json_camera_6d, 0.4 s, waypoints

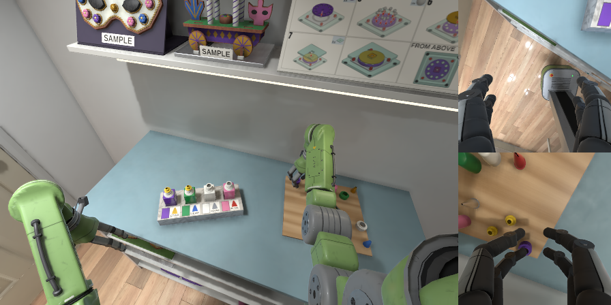R 303 123 845, -1 71 70, -98 13 -14, 27, tips 19 -22 146, 18 22 146, -18 22 146, -18 -22 146. L -391 277 586, 0 71 71, 99 -12 12, 126, tips 18 74 147, 18 -74 147, -18 -74 147, -18 74 147. Base. Head -10 45. Camera 776, 0 -71 -71
{"right": {"position": [0.303, 0.123, 0.845], "rotation": [0.192, 0.689, -0.699, -0.981, 0.129, -0.142], "gripper": 0.027, "thumb": [0.019, -0.022, 0.146], "index": [0.018, 0.022, 0.146], "middle": [-0.018, 0.022, 0.146], "ring": [-0.018, -0.022, 0.146]}, "left": {"position": [-0.391, 0.277, 0.586], "rotation": [-0.172, -0.697, 0.696, 0.985, -0.122, 0.122], "gripper": 0.126, "thumb": [0.018, 0.074, 0.147], "index": [0.018, -0.074, 0.147], "middle": [-0.018, -0.074, 0.147], "ring": [-0.018, 0.074, 0.147]}, "base": [0.000, 0.000, 0.000], "head": [-0.173, 0.784]}

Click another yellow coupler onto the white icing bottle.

{"right": {"position": [0.357, 0.139, 0.868], "rotation": [0.258, 0.680, -0.686, -0.966, 0.180, -0.184], "gripper": 0.028, "thumb": [0.019, -0.022, 0.146], "index": [0.018, 0.022, 0.146], "middle": [-0.018, 0.021, 0.146], "ring": [-0.018, -0.022, 0.146]}, "left": {"position": [-0.391, 0.277, 0.586], "rotation": [-0.172, -0.697, 0.696, 0.985, -0.121, 0.122], "gripper": 0.126, "thumb": [0.018, 0.074, 0.147], "index": [0.018, -0.074, 0.147], "middle": [-0.018, -0.074, 0.147], "ring": [-0.018, 0.074, 0.147]}, "base": [0.000, 0.000, 0.000], "head": [-0.173, 0.784]}
